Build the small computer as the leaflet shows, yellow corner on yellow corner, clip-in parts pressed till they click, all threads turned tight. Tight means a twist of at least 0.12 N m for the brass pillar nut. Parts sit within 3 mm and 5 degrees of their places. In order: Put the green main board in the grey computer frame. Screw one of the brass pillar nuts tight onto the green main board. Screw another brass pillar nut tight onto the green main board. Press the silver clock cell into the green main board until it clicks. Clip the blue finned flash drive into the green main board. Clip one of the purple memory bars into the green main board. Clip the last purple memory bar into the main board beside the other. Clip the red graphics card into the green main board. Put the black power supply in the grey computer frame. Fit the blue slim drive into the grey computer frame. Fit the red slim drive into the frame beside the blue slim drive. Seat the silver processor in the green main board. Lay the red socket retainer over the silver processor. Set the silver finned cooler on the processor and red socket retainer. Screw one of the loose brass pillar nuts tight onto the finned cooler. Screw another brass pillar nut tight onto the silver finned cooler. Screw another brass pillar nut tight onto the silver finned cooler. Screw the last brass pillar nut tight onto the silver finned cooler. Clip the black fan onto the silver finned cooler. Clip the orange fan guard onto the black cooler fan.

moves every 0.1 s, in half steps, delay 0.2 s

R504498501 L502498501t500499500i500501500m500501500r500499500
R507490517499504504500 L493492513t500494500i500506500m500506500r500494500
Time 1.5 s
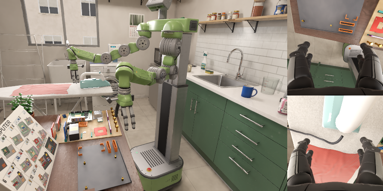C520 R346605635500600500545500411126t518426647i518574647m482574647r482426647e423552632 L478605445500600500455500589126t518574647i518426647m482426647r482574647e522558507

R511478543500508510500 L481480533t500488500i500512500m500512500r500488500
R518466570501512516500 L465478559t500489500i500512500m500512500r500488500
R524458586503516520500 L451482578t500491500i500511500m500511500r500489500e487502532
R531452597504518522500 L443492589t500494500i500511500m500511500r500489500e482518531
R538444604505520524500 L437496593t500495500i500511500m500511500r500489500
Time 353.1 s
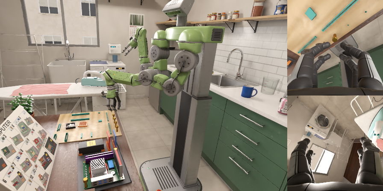C520 R469536670456562565445538426126t518426647i518574647m482574647r482426647e512568605 L452632540516598493540500591025t518520647i518480647m482480647r482520647e510562506

hold
hold
hold
L504508502500486500500e497508501
L505522504500474500500
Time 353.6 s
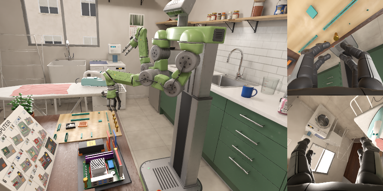C520 R469535670456562565445539426126t518426647i518574647m482574647r482426647e512568605 L452632539516598493540500591025t518520647i518480647m482480647r482520647e510562507

L506536507500474500500
L504540506500482500500
L503536504
L502526501
L503514499
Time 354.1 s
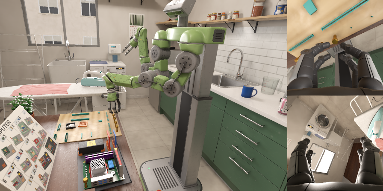C520 R469535669456562565445539426126t518426647i518574647m482574647r482426647e512568605 L452639541518598495525500597025t518520647i518480647m482480647r482520647e508565507

hold
Le508536497
hold
hold
Lt500497500i500503500m500503500r500497500
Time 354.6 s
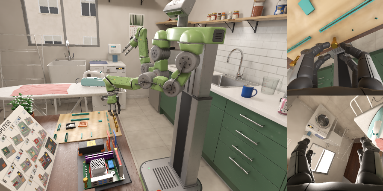C520 R469535669456562565445539426126t518426647i518574647m482574647r482426647e512568605 L452642541517598496524500597025t518520647i518480647m482480647r482520647e509568507

Lt500495500i500505500m500505500r500495500
Lt500495500i500505500m500505500r500495500
Lt500495500i500505500m500505500r500495500
Lt500495500i500505500m500505500r500495500
Lt500499499i500503499m500502499r500498499
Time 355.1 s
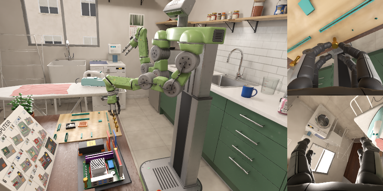C520 R469535669456562565445539426126t518426647i518574647m482574647r482426647e512568605 L452642541517598496525500597016t518516647i518483647m482484647r482516647e509568507

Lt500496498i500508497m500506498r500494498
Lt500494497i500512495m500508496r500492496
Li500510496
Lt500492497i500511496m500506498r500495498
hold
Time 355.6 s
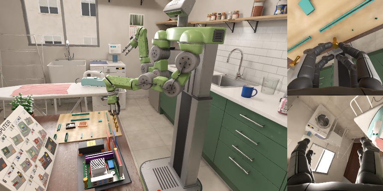C520 R469535669456562565445539426126t518426647i518574647m482574647r482426647e512568605 L452642541517598496525500597013t518515646i518486646m482493644r482507644e509568507

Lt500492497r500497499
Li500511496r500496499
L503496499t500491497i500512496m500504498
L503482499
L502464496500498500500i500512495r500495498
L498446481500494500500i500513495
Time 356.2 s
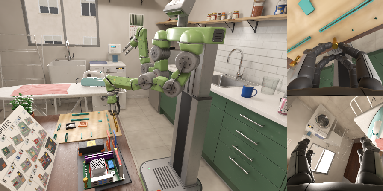C520 R469535669456562565445539426126t518426647i518574647m482574647r482426647e512568605 L452641541517598496525500597012t518514646i518485647m482494644r482507644e509567507

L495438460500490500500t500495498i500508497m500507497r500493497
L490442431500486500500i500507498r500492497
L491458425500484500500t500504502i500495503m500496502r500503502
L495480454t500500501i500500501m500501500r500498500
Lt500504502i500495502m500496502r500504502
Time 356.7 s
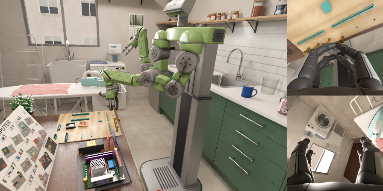C520 R469535669456562565445539426126t518426647i518574647m482574647r482426647e512568605 L451629532517599497517500599000t518507644i518495644m482494644r482506644e510562503

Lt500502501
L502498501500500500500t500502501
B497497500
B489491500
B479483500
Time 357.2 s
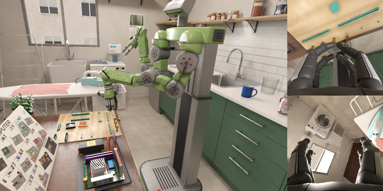C520 R469535670456562565445539426126t518426647i518574647m482574647r482426647e512568606 L450627529517599498514499599005t518511646i518490646m482490646r482510646e511561500

B469476500
B461469500
B455463500
B451459500
B448458500
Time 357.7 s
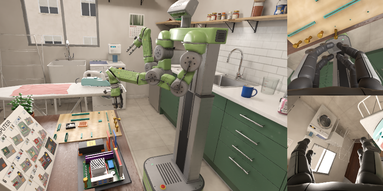C520 R482535687456562565445539426126t518426647i518574647m482574647r482426647e525568623 L463627546517599498514499599005t518511647i518490646m482490646r482510646e523561517

B447458500
B449459500
B454462500
B459467500
B467473500
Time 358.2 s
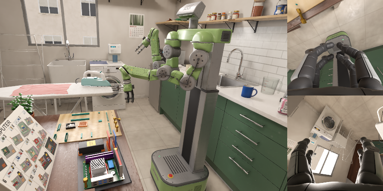C520 R501535715456562565445538426126t518426647i518574647m482574647r482426647e544568650 L482627574517599498514500599005t518511647i518490646m482490646r482510646e542561545

B476480500
B486488500
hold
hold
hold
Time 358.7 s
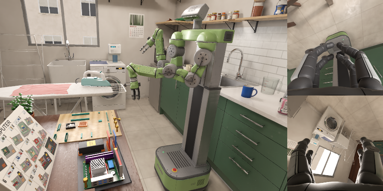C520 R509535727456562565445538426126t518426647i518574647m482574647r482426647e552568662 L490627586517599498514500599005t518511647i518490646m482490646r482510646e551561557

hold
hold
hold
hold
hold
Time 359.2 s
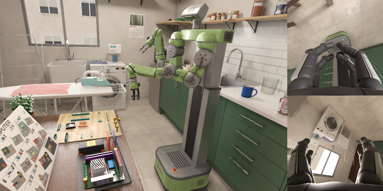C520 R509535726456562565445539426126t518426647i518574647m482574647r482426647e552568662 L490627585517599498514500599005t518511647i518490646m482490646r482510646e550561557

hold
L493486486506526507500t500505500i500495500m500495500r500505500
L486474474508552515500t500510500i500489500m500489500r500511500
L479476464510570520500t500510500
L478488461509576524500
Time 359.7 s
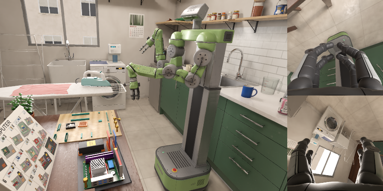C520 R508535726456562565445539426126t518426647i518574647m482574647r482426647e552568662 L488625582512599499531498595013t518515647i518486646m482486646r482514646e553562555

L476496458504578524500
R503498499 L476500458502580525500
L476500458497580525500r500501500
L476500458494580526500
L475498459490580526500
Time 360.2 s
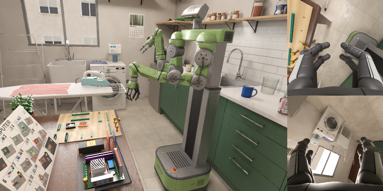C520 R509535726456562565445539426126t518426647i518574647m482574647r482426647e552568662 L481623573492600502581505559027t518521647i518479646m482479646r482521646e558570550

L477500459488580525500
L477502459485578526500
L476502458480578528500
L475504459477576529500
L475508459476576528500
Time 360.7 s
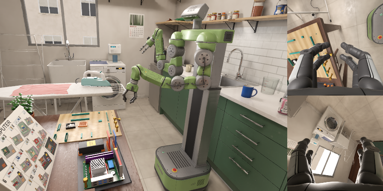C520 R509535726456562565445539426126t518426647i518574647m482574647r482426647e552568662 L474624563472596505595529491027t518521647i518479646m482479646r482522646e564580544

L476510458471574528500
L476510458468572531500
L477512459463570531500
L477516459461568531500
L475520459459566531500
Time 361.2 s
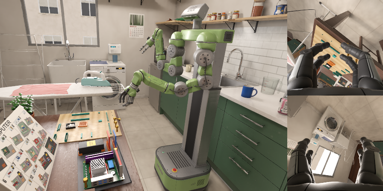C520 R509535726456562565445539426126t518426647i518574647m482574647r482426647e552568662 L466626552452587507559539429027t518521647i518479646m482479646r482522646e570590540

L475526459456566532500
L477534460454562532500
L478544461455556530500
L486552474467538522500
L495550487483518512500
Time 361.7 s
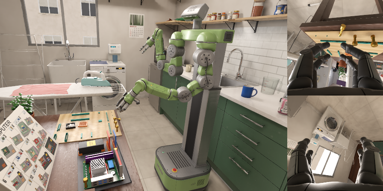C520 R509535726456562565445539426126t518426647i518574647m482574647r482426647e552568662 L459632542434575510500512401027t518521647i518479646m482479646r482522646e576598536

L500532496493506506500
hold
hold
hold
L507510503502494510500e522496501
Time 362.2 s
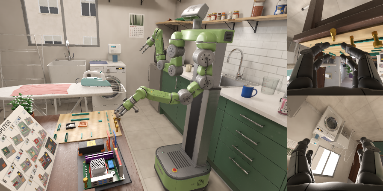C520 R509535726456562565445539426126t518426647i518574647m482574647r482426647e552568662 L457641540430571510486500401027t518521647i518479646m482479646r482522646e578602535

Re502500496 L512522508504492520500e540506503
L514532507502492519500
L509534504501496512500
L504528502501498507500
L503524499
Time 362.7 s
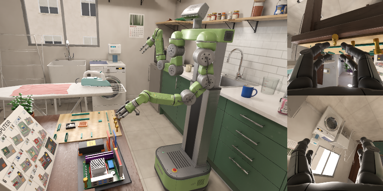C520 R509535726456562565445538426126t518426647i518574647m482574647r482426647e552568662 L459646541422563507491500400027t518521647i518479646m482479646r482522646e584604536

L503514499
hold
hold
hold
Lt500497500i500502500m500502500r500498500
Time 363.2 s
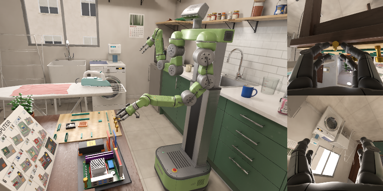C520 R509535726456562565445539426126t518426647i518574647m482574647r482426647e552568662 L459650541421562507491500400027t518521647i518479646m482479646r482522646e585604536

Lt500492500i500507500m500507500r500492500
Lt500496500i500503500m500503500r500497500
Lt500496498i500506498m500506498r500493498
Lt500498500i500501500m500501500r500498500
Lt500496501i500503501m500503501r500496501
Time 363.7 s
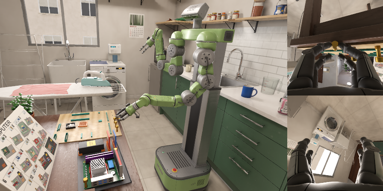C520 R508535726456562565445539426126t518426647i518574647m482574647r482426647e552568662 L458650541422562507491500400017t518516646i518483646m482484646r482517646e585604536

Lt500502501i500498501
Lm500504501r500496501
Lt500497499i500503499m500502499r500498499
Lt500492498i500509498m500506498r500494497
Lt500488496i500513495m500510495r500490494
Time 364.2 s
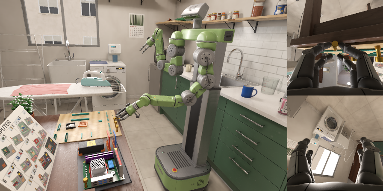C520 R509535726456562565445539426126t518426647i518574647m482574647r482426647e552568662 L459649541422562507491500400018t518517647i518482647m482487647r482512647e585604536

Lt500489496i500514495m500510495r500489495
Li500515494m500508496
Li500514495
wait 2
L501482498
L497464501
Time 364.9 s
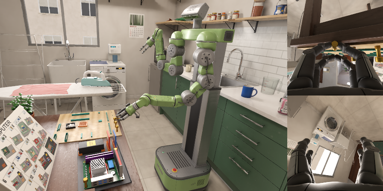C520 R509535726456562565445539426126t518426647i518574647m482574647r482426647e552568662 L459650541421562507491500400012t518513647i518484646m482493644r482505643e585604536

L481448511
L464444521
L451450525
L452466526
L470480517
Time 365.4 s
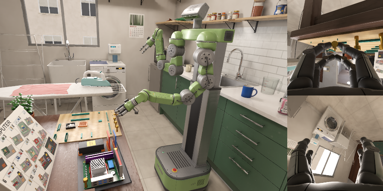C520 R509535726456562565445539426126t518426647i518574647m482574647r482426647e552568662 L453639544421561507491500400012t518513647i518484646m482493644r482505643e578602537

L490490507
hold
hold
hold
hold
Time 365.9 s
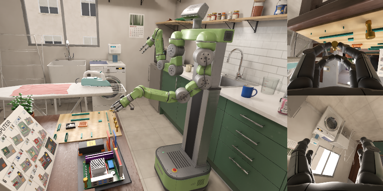C520 R509535726456562565445539426126t518426647i518574647m482574647r482426647e552568662 L448636547422562507491500400012t518513647i518484646m482493644r482505643e574600538

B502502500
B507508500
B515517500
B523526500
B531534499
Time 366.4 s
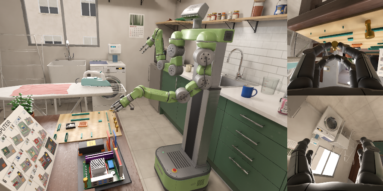C520 R508536725456562565445538426126t518426647i518574647m482574647r482426647e550568658 L447636546421561507491500400012t518513647i518484646m482493644r482505643e572600534

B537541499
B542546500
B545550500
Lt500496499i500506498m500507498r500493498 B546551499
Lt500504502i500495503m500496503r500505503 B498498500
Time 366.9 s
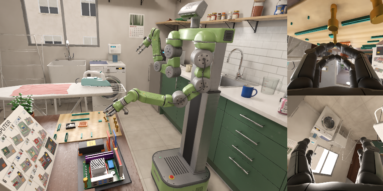C520 R496535700456562565445539426126t518426647i518574647m482574647r482426647e538568632 L435636521421561507491500400000t518506644i518493643m482493644r482505643e559600508

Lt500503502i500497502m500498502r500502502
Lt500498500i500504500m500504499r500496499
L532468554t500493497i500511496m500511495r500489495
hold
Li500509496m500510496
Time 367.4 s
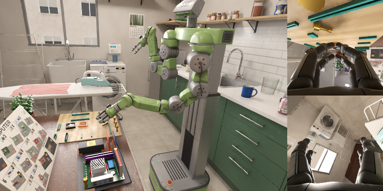C520 R495535696456562565445538426126t518426647i518574647m482574647r482426647e539568636 L434635517421561507491500400000t518507645i518493645m482493645r482506645e562600510

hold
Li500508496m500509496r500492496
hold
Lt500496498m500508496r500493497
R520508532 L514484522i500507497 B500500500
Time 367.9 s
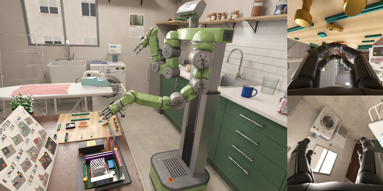C520 R492534694456561566445540426126t518426647i518574647m482574647r482426647e538567632 L432638516422562508491502400000t518506645i518495645m482494645r482505644e560600509

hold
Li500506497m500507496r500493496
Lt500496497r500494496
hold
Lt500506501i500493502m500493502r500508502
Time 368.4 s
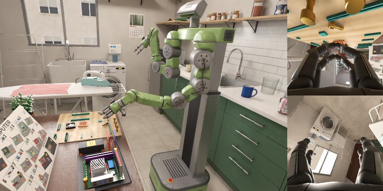C520 R494535697456562565445538426126t518426647i518574647m482574647r482426647e538567632 L434636518421561507491500400000t518507645i518495644m482494645r482506644e560600509

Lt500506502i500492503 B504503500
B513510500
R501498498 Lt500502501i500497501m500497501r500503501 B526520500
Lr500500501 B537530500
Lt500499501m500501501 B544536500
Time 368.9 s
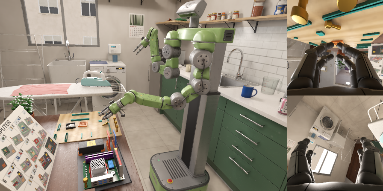C520 R493535695456562565445538426126t518426647i518574647m482574647r482426647e534567627 L432635515421561507491499400009t518512646i518488647m482488646r482513646e556600503

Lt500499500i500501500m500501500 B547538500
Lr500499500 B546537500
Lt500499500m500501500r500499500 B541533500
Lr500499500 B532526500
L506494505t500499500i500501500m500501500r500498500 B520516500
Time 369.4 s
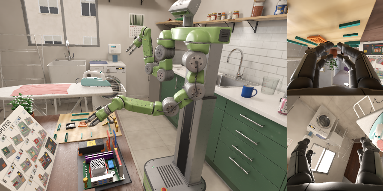C520 R474535668456562565445539426126t518426647i518574647m482574647r482426647e517567603 L414637489422562507491501400007t518512646i518488647m482488646r482512647e539600479

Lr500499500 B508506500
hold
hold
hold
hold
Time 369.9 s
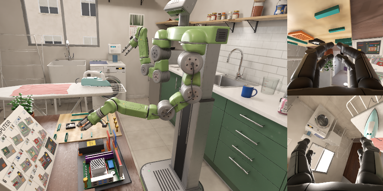C520 R469534661456562565445539426126t518426647i518574647m482574647r482426647e513567598 L409636482421562507491501400005t518511647i518489647m482489647r482511647e536600474

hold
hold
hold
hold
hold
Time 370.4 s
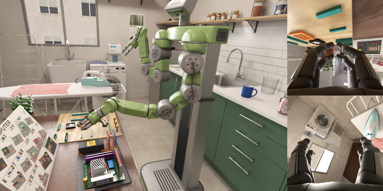C520 R469535661456562565445539426126t518426647i518574647m482574647r482426647e513567598 L409636482422562507491500400005t518511647i518489647m482489647r482511647e535600474

L505496498t500501500i500499500r500501500
L523490493505494494500t500506500i500494500m500495500r500506500
L549480490509486485500
L575478491516474476500m500495500
L595482496519464469500r500502500
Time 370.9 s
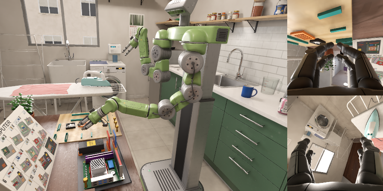C520 R469535662456562565445539426126t518426647i518574647m482574647r482426647e513567598 L412635482423564506494503400011t518514647i518487647m482487647r482513647e538600474

L600488509522454462500
L590494525521446459500
L568498548518440458500
L544500567515438458500
L516502587509438462500
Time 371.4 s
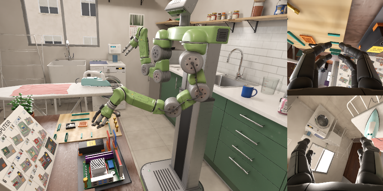C520 R470535662456562565445539426126t518426647i518574647m482574647r482426647e513567598 L435632484445583494534516407017t518517647i518484647m482484647r482517647e543594476

L495508599505438465500
L480510599502446472500
L475514586499458479500
L481524559500474487500
L491530533501486494500
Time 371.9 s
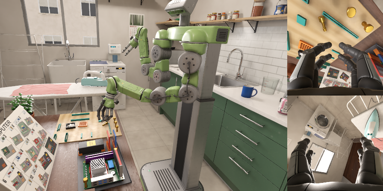C520 R469535662456562565445539426126t518426647i518574647m482574647r482426647e513567598 L436635507478595479578504438017t518517647i518484647m482484647r482517647e519580491

L499522511
hold
L501498498502500501500
hold
hold
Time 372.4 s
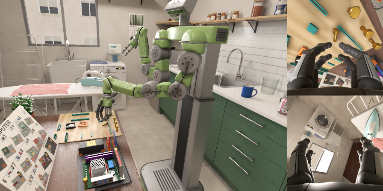C520 R470535662456562565445539426126t518426647i518574647m482574647r482426647e513567598 L434640513485596477584500446017t518517647i518484647m482484647r482517647e514578495

L503514504500506500500
L504528506500512500500
L503536504500510500500
L503534499
L503528499
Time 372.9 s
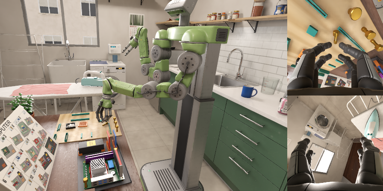C520 R469535662456562565445539426126t518426647i518574647m482574647r482426647e513567598 L434644515484596477581500442017t518517647i518484647m482484647r482517647e514580495

L503520499
L503510499
hold
hold
Lt500495500i500505500m500505500r500495500
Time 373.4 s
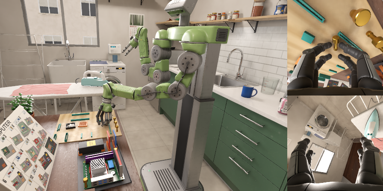C520 R469535662456562565445539426126t518426647i518574647m482574647r482426647e513567598 L434649515484596478581500441017t518517647i518484646m482484647r482517647e514581495

hold
Lt500495500m500505500r500495500
Lt500495500i500506500m500505500r500495500
Lt500495500i500506500m500505500r500495500
Lt500495500m500505500r500495500
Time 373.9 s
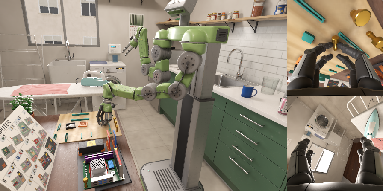C520 R469535662456562565445539426126t518426647i518574647m482574647r482426647e513567598 L434649515484596478581500441008t518511647i518487647m482489647r482511647e514581495

Lt500500499i500502499m500505500r500494500
Lt500497498i500507497m500503498r500496498
Lt500494497i500512495m500508496r500492496
Lt500490496i500517493m500512493r500488493
hold
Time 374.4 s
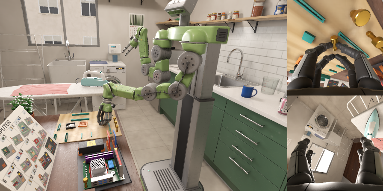C520 R469535662456562565445539426126t518426647i518574647m482574647r482426647e513567598 L434649515484596478581500441005t518509646i518488647m482493646r482506646e514581495

hold
L503484499m500511495
L501470498500508500500
L494468499499536502500
L487478499500566500500
